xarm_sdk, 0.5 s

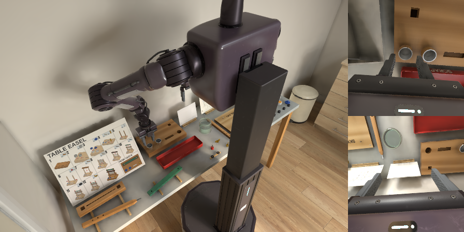R 368 -72 1032, 0 0 -100, 0 100 0, 110. L 365 251 855, 0 0 -100, 0 -100 0, 46. Base. Camera -460 572 1797, 64 -39 -66, -57 -82 -7
right.set_servo_cartesian([367.7, -71.7, 1032.3, -179.8, -0.1, 180.0])
right.set_gripper_position(850)
left.set_servo_cartesian([365.4, 251.2, 854.6, -180.0, 0.3, -0.3])
left.set_gripper_position(353)
base.move(0.0, 0.0, 0.0)

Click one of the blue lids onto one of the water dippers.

right.set_servo_cartesian([367.6, -73.4, 1032.2, -179.9, -0.1, 180.0])
left.set_servo_cartesian([366.0, 250.2, 855.1, -179.8, 0.3, -0.3])
base.move(0.0, -66.0, -0.1)
